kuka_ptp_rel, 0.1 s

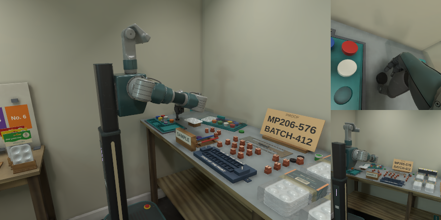R joints 71 0 -89 84 -126 56 -152, 481 266 21, 0 0 -100, 50 87 0, 24, tips 15 20 125, 15 74 126, 6 44 74, -10 40 66, -22 39 59. Torso joints 637. Base. Camera -270 -1091 488, 42 87 -25, 90 -44 -4

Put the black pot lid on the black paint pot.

PTP_REL {A1 -0.04, A2 -0.01, A3 -0.05, A4 -0.04, A5 -0.04, A6 -0.06, A7 0.01}
GRIP(23.9)
